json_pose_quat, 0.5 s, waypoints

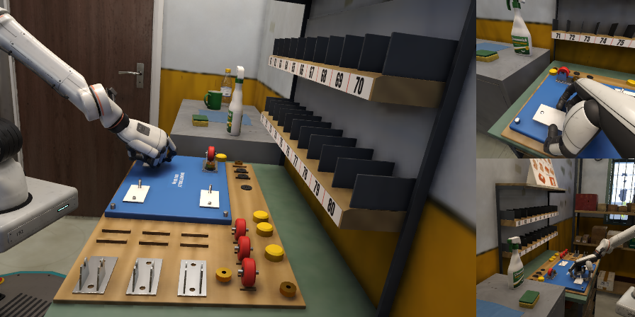R 396 273 32, -15 48 -86, 94 34 2, 25, tips 24 36 155, 24 100 157, 9 64 89, -15 61 80, -32 59 73. Base. Camera 888 -692 423, -20 93 -31, 96 24 12
{"arm": {"position": [0.396, 0.273, 0.032], "rotation": [0.207, -0.550, -0.793, -0.158], "gripper": 0.025, "thumb": [0.024, 0.036, 0.155], "index": [0.024, 0.100, 0.157], "middle": [0.009, 0.064, 0.089], "ring": [-0.015, 0.061, 0.080], "little": [-0.032, 0.059, 0.073]}, "base": [0.000, 0.000, 0.000]}

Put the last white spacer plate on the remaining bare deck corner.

{"arm": {"gripper": 0.034, "thumb": [0.022, 0.028, 0.162], "index": [0.022, 0.106, 0.163], "middle": [0.009, 0.062, 0.098], "ring": [-0.015, 0.058, 0.089], "little": [-0.031, 0.057, 0.081]}}
